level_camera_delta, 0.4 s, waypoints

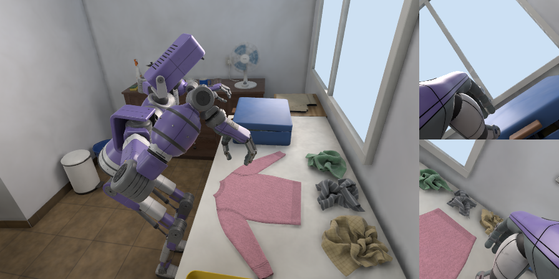R 58 429 638, -1 100 0, 98 1 -22, 40, tips 15 19 124, 21 75 125, 4 74 125, -13 75 122. L 66 507 1385, 70 70 -13, -69 71 13, 20, tips 15 -29 125, 21 -65 126, 4 -65 126, -13 -65 122. Base. Camera 690, -4 49 87, 100 7 0

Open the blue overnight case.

R500500500500500500499t500499500r500500500 L495548498490501454501t500499500i500499500m500500500r500499500 B500500500
